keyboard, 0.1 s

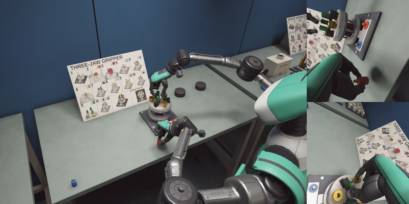R 36 662 904, 0 100 0, -100 0 4, 14, tips 15 27 125, 15 67 126, 6 44 74, -10 41 66, -21 39 59. L 49 788 712, -46 89 -8, 17 0 -98, 6, tips 15 -31 124, 16 -59 125, 7 -45 63, -10 -42 56, -22 -42 51. Base. Camera 840, 1 62 78, 100 -2 0

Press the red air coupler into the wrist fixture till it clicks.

R> x1 L> d7 r7 w15 e4 x6
